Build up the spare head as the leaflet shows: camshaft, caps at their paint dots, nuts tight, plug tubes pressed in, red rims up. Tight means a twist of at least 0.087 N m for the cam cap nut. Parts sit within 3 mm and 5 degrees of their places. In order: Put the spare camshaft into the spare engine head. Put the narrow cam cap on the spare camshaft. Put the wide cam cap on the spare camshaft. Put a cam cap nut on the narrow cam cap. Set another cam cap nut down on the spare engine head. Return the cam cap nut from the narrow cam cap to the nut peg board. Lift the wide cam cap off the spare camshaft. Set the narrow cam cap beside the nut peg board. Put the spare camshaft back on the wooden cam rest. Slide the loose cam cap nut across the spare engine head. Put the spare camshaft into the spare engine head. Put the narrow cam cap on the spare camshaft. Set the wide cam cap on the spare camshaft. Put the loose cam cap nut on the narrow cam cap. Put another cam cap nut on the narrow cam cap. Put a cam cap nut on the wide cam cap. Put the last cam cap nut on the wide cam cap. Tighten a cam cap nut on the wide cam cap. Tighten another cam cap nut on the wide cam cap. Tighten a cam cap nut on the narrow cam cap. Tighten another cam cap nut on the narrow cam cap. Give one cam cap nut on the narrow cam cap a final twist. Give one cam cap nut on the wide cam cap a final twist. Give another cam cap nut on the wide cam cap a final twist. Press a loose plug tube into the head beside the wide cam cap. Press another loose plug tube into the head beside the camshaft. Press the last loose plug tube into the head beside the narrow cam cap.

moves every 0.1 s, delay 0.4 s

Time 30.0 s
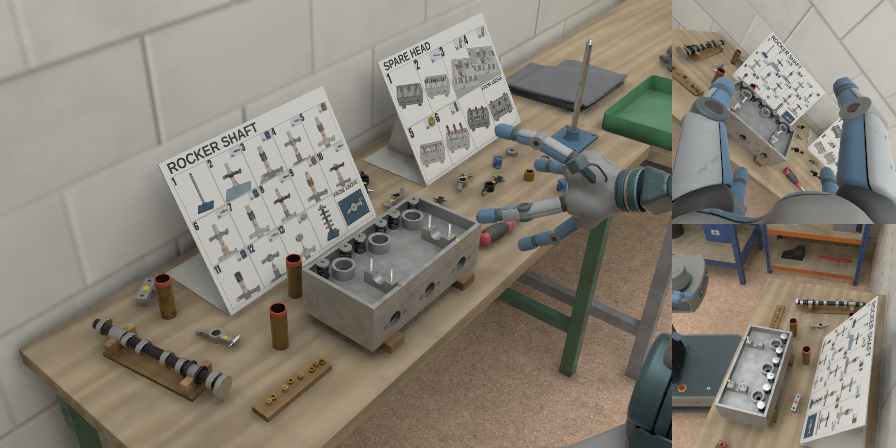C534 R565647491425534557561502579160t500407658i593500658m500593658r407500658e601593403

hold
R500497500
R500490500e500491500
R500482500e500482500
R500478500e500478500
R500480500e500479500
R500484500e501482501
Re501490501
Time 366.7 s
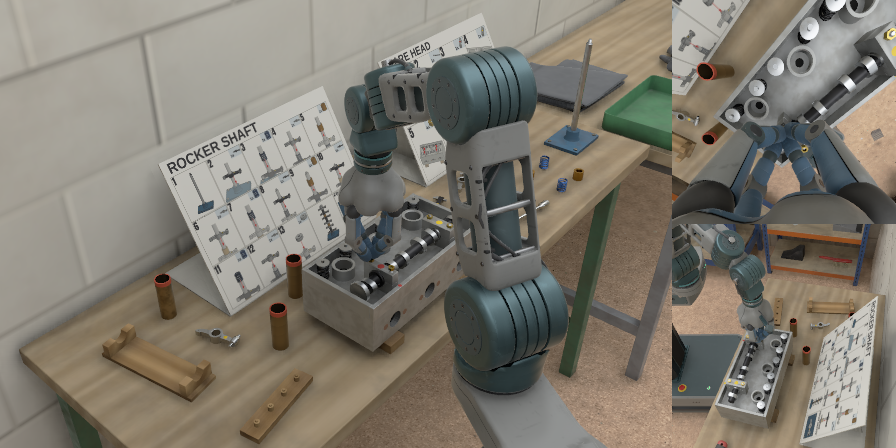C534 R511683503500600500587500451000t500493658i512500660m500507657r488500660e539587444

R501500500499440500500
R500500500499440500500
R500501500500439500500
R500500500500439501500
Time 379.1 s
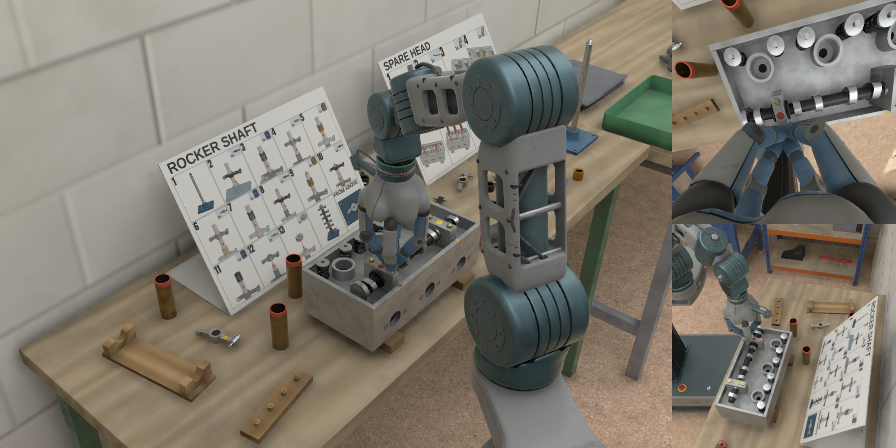C534 R520682496500600500600500507000t500493658i512500660m500508658r488500660e549584439

R500501500500439500500
R500501500500440500500e508503505
R500500500499440500500
R500500500499439500500
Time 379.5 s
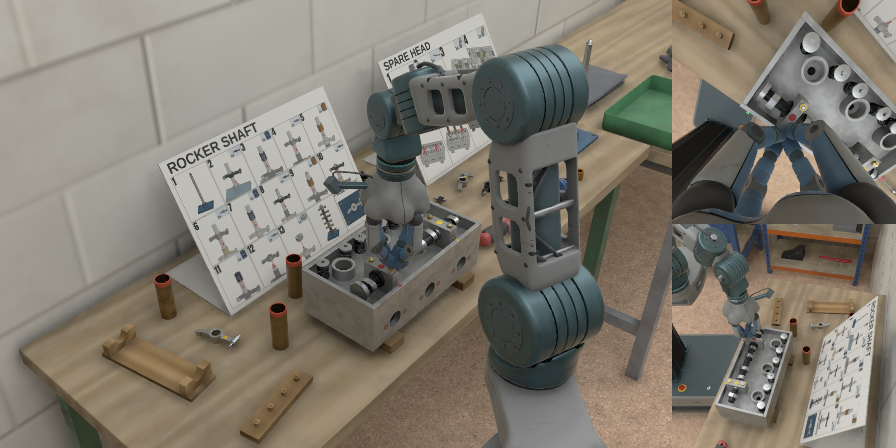C534 R520682496500600500557500582000t500493658i512500660m500508658r488500660e551585440

R499500500500439500500
R500500500500440500500
R501500500500440500500
R500500500500439500500
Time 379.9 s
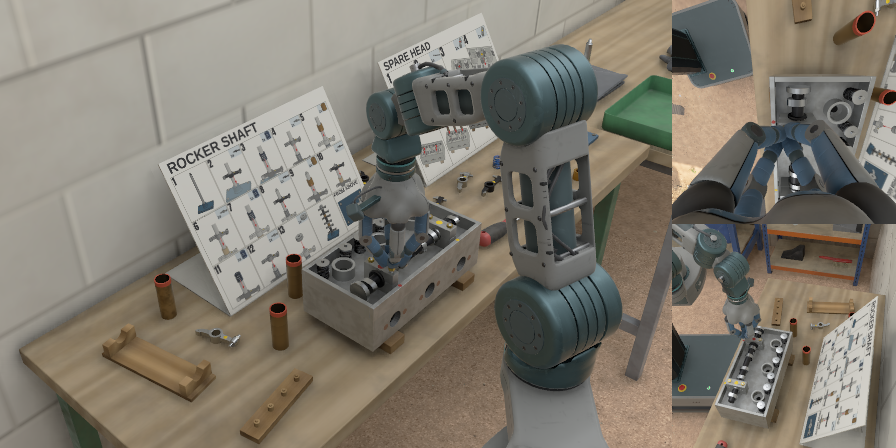C534 R520682496500600499471501596000t500493658i512500660m500508658r488500660e554586442

R499500500500439500500
R500500500500440500500
R500500500500440500500
R500500500500439500500e507503501
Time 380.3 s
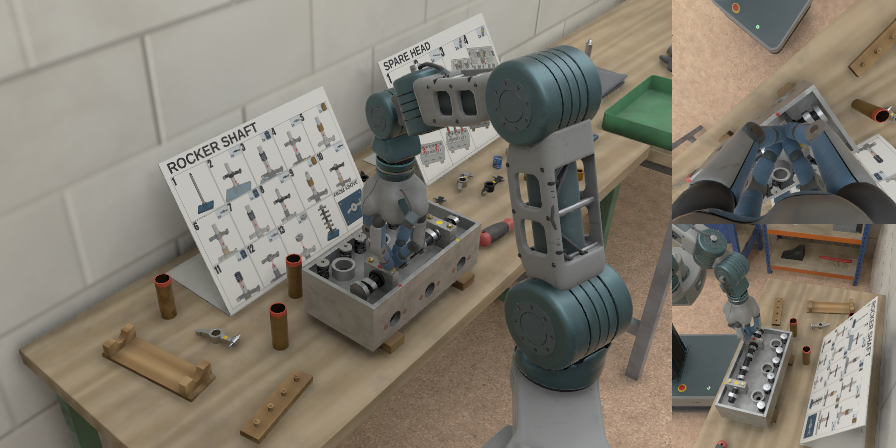C534 R520682496501600500404501526000t500493658i512500660m500508658r488500660e555586442

R500500500500439500500
R501500500500440500500
R499500499500440500500
R499500500500439500500
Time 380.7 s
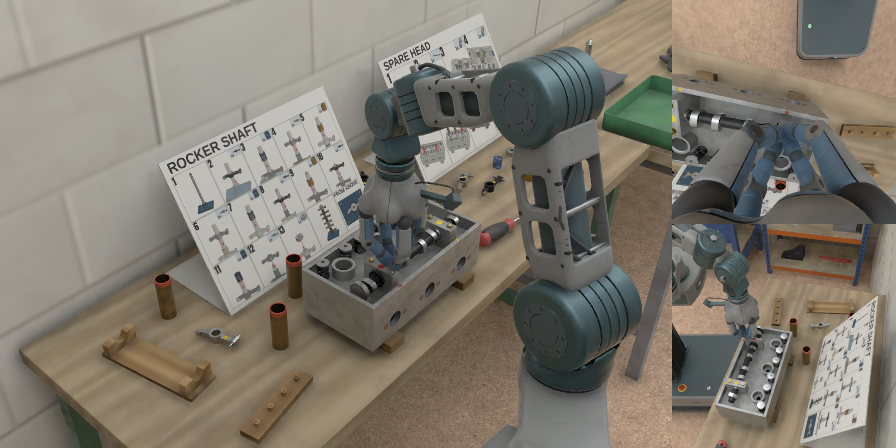C534 R519682496501600500419501441000t500493658i512500660m500508658r488500660e557587443

R500501500500443501500
R501509500500464501500
R500515500500491500500
R500512500500523500500
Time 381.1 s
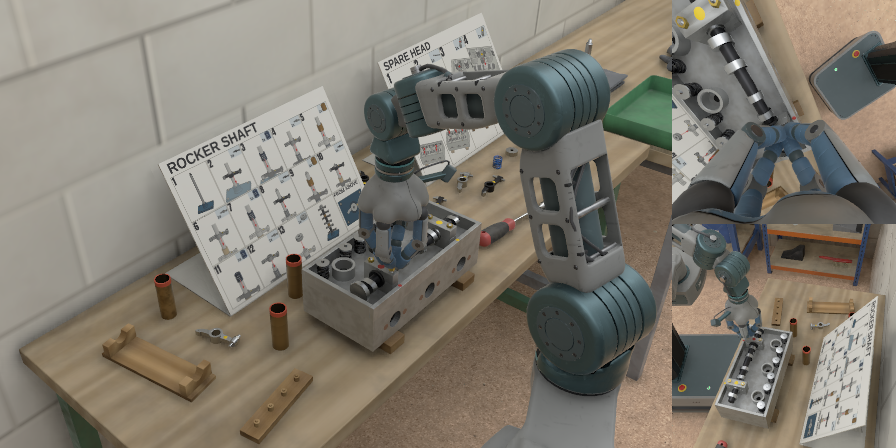C534 R519682496501600500485500401000t500493658i512500660m500508658r488500660e558588443

R500509499500548500500t500509495i481500489m500486492r519500489
R500509500500560500500t500506497i487500493m500492495r513500493
R500509500499562499500e497502503
R500508500499562499500m500492496
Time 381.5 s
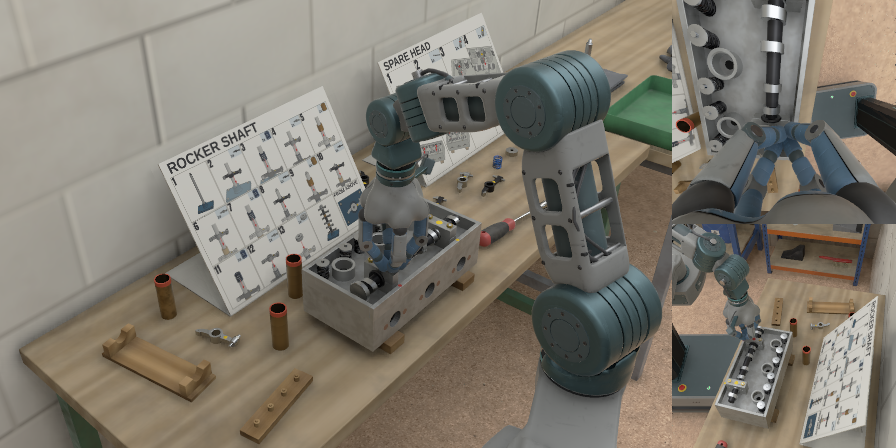C534 R520685496499600501493501400000t500494657i512500660m500508658r488500660e558588444

R500508500499562500500
R500508499499562500500
R500508500499562500500
R500508500499562500500
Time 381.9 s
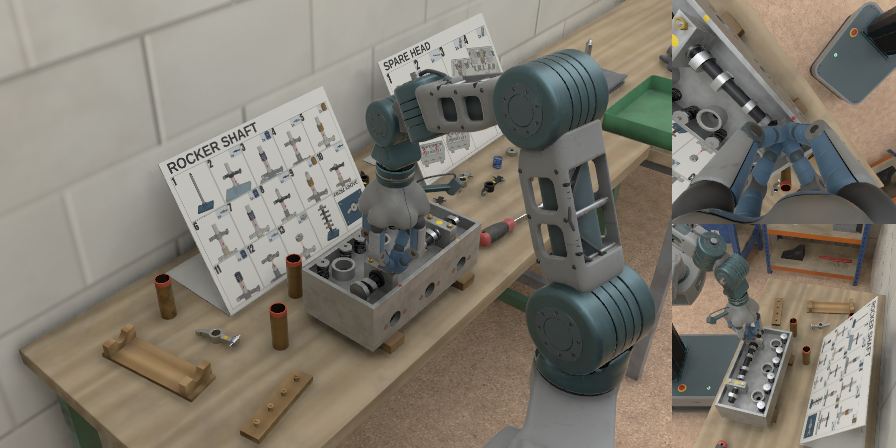C534 R520685496500600501425501434000t500494657i512500660m500508657r488500660e557588444

R500508500499562500500
R500508500499562500500
R500508500499562500500e497501502
R500508500499562500500
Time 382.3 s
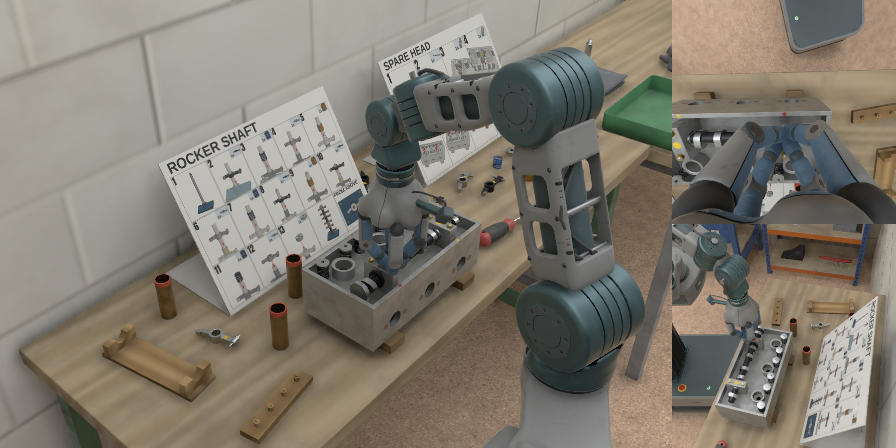C534 R520685496500600501404500529000t500493657i512500659m500508657r488500660e555587443

R500508500499562500500
R499508500500562500500
R499508500500562500500
R500508500500562500500
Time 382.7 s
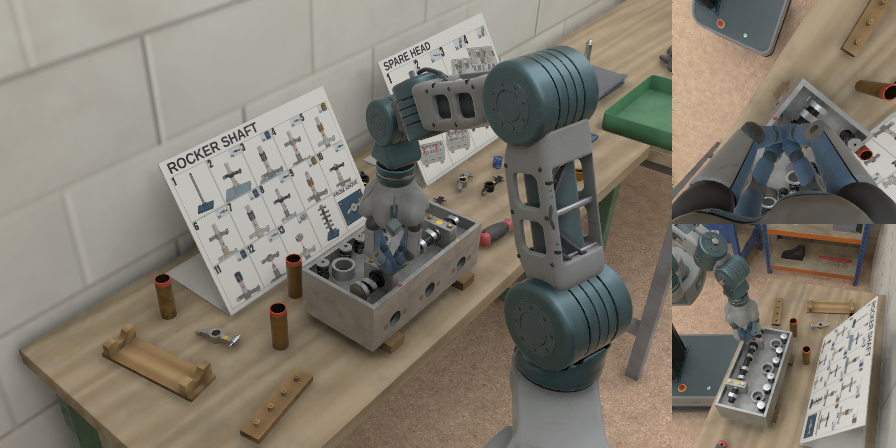C534 R520685496500600500463500593000t500494657i511500659m500508657r488500660e554586443

R500508501499562500500e495500501
R500508501499562500500e495500501
R500507500500561500500e493499500
R500508500500562499500e492499499
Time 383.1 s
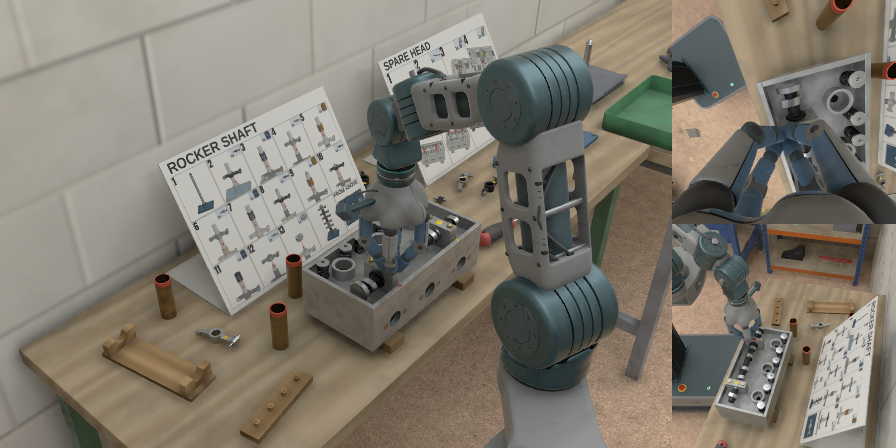C534 R520685496499600500540500592000t500493657i512500659m500508657r489500659e552585441

R500507500499562499500
R500507500499562500500
R500507500500562500500
R500507500500562499500
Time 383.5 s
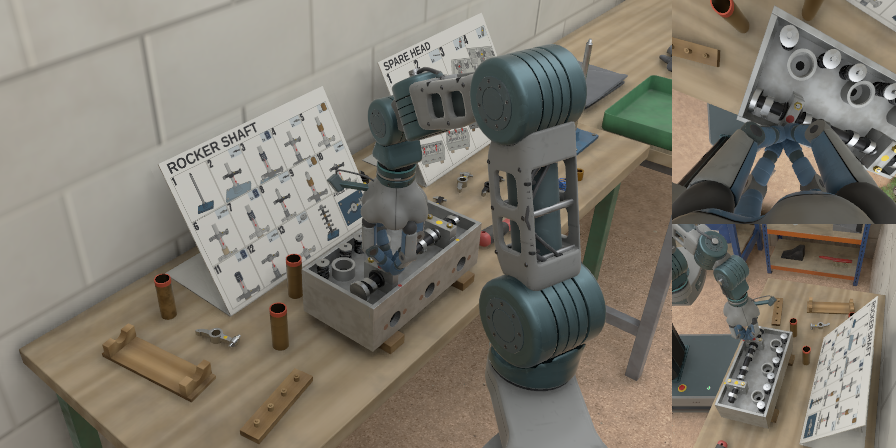C534 R519685496499600500599501515000t500493657i511500659m500508657r490500659e550585441

R500507500499558499500
R501507500499537500500
R501507500500515500500
hold
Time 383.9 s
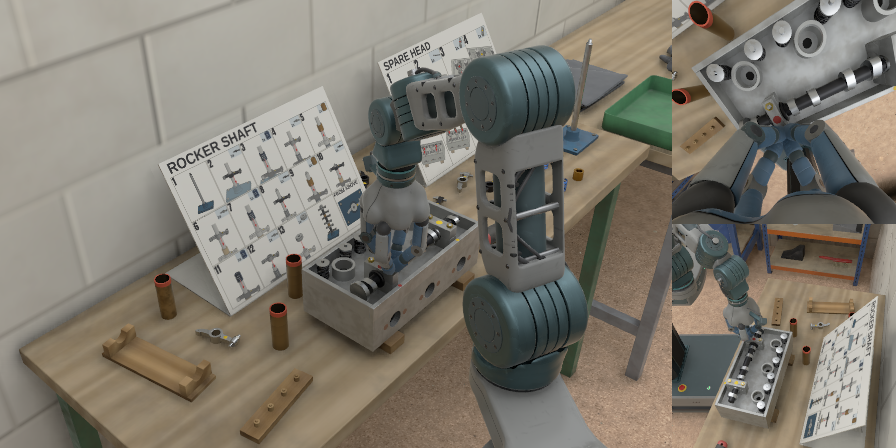C534 R519685496499600501581501441000t500493657i511500659m500508657r490500659e546584439

R500507500
R500506500
R500499500
R500492500499496499500e505499498
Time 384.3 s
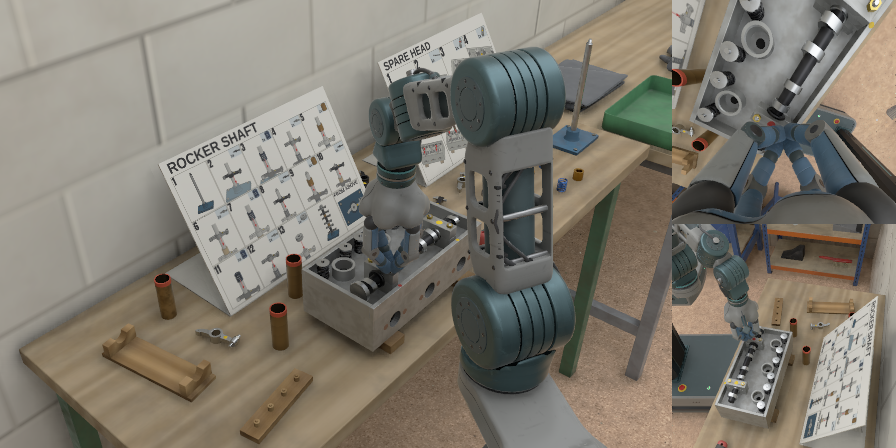C534 R519685496499600501557501418000t500493657i510500658m500508657r490500659e544584438

R500492500500475500500
R501496500500453500500t500508496i486500493m500489494r514500493
R500500500500442500500t500509495i484500492m500488493r515500492
R499500500500440500500t500510495i483500491m500487493r517500491
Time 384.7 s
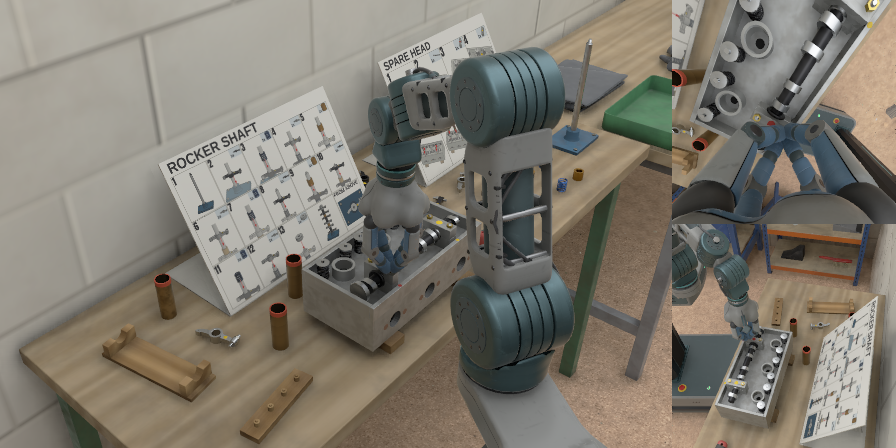C534 R519683496500600500563500422000t500492658i512500659m500509658r488500659e545584438

R500500500500440500500t500511494i482500490m500485492r518500490
R501500500500440500500i481500489m500484491r519500489e510501505
R500500500500439500500t500512493i480500488m500483490r521500488
R501500500500439500500
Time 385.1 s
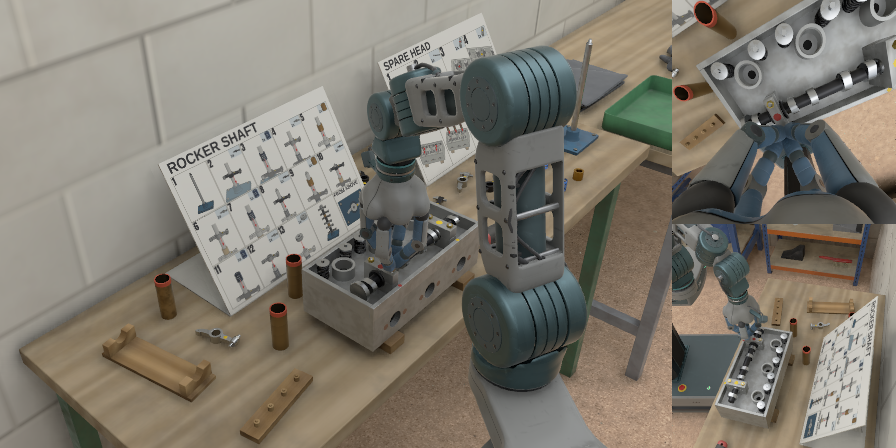C534 R519682496500600500600500495000t500492658i512500659m500509658r488500659e548584438

R500500500500439500500
R500500500499440500500i480500489
R500500500499440500500
R499500500500439500500
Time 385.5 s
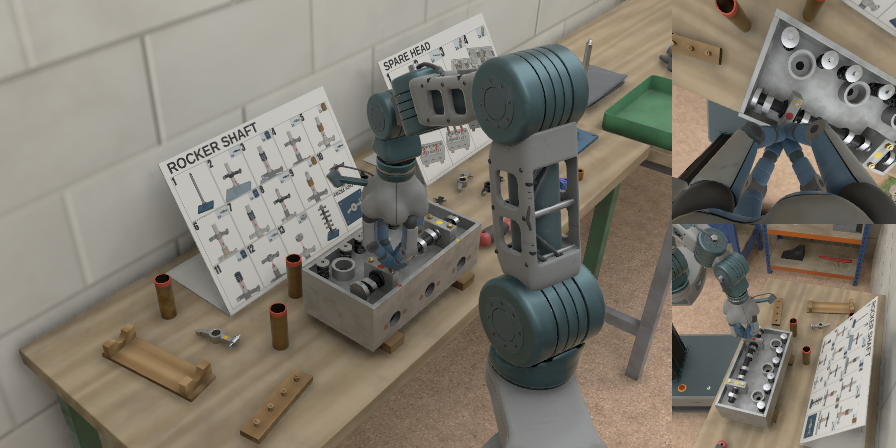C534 R520682496500600500574500567000t500493658i512500659m500508658r488500659e551585440

R500501500500439500500e508503503
R500500500500440500500
R501500500500440500500
R499500500500439500500
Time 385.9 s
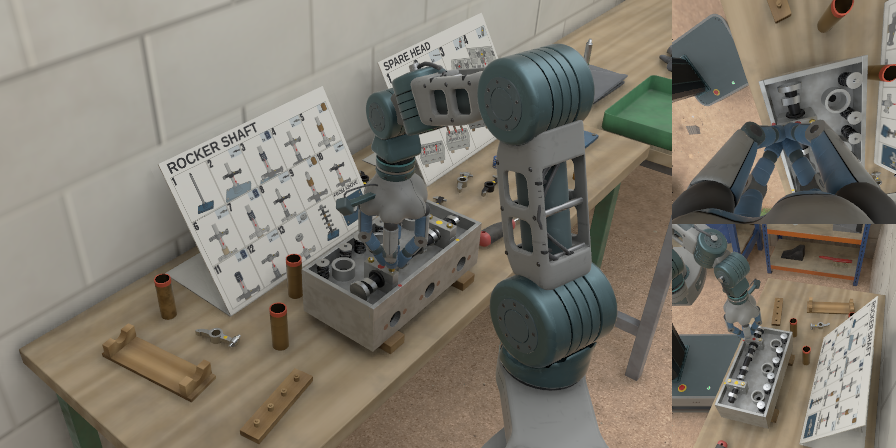C534 R519682496500600500493501600000t500493658i512500659m500508658r488500659e553585441

R499500500500439500500
R500500500500439500500
R500500500500440500500
R500500500500440500500
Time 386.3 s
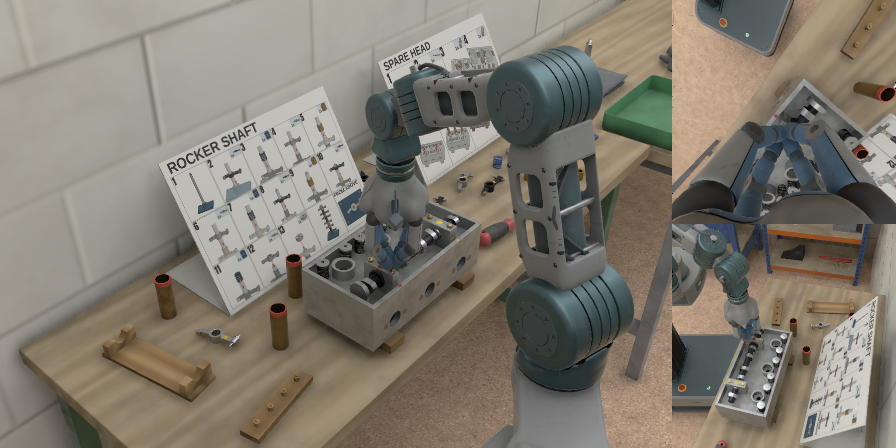C534 R519682496501600500418500557000t500493658i512500659m500508658r488500659e556586442

R500500500500439500500
R500500500500439500500
R500500500500440500500
R500500500500440500500e506503501
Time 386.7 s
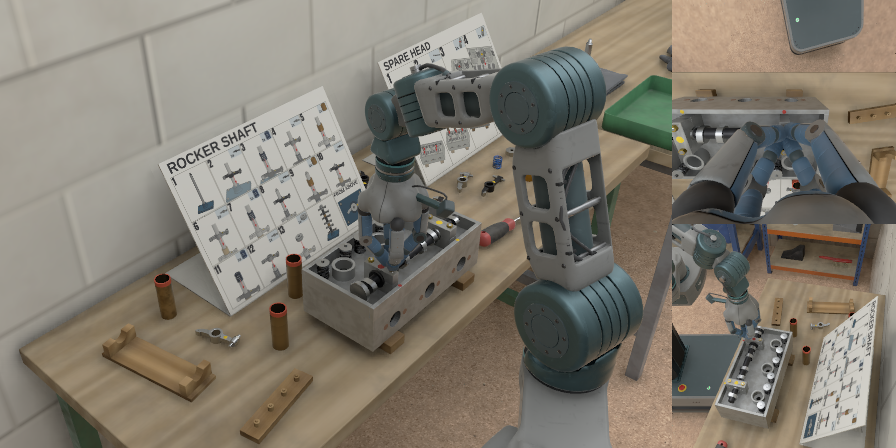C534 R519682496500600500404500471000t500493658i512500659m500508658r488500659e557587443

R500500499500439500500
R501501499501443500500
R500509500501464500500
R499515500500491500500
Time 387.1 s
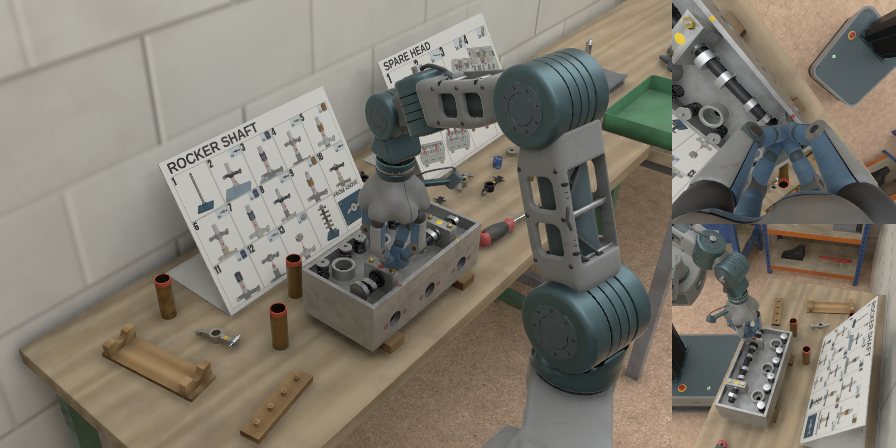C534 R519682496500600500473500404000t500493658i512500659m500508658r488500659e558588443

R500512500500523500500
R500508500500548500500t500509495i484500491m500487493r517500491
R500508500499560500500t500506497i488500494m500491496r513500494
R500508500499562500500
